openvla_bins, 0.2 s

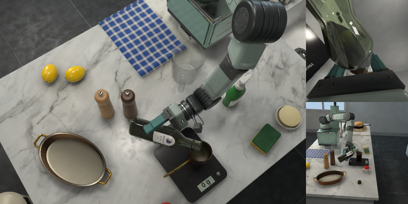R -3 107 973, -83 56 -3, -31 -49 -81, 68. Camera 1037, 1 -39 -92

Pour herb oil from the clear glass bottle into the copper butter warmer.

126 124 123 136 114 134 158
